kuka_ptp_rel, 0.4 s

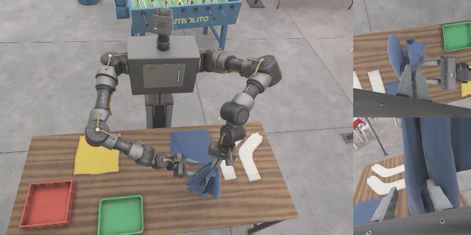R joints 81 14 -105 86 -12 8 76, 559 128 1147, 7 88 -47, 100 -8 0, 55. L joints 128 23 -126 91 -53 26 -39, 617 181 1319, 21 -18 -96, -37 -92 9, 5. Torso joints 942. Base. Camera 978 -104 2239, -56 13 -82, 12 99 8

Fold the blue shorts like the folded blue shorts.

R: PTP_REL {A1 0.02, A2 -0.42, A3 -0.03, A4 -0.93, A5 -0.11, A6 0.98, A7 -0.20}
L: GRIP(2.2)
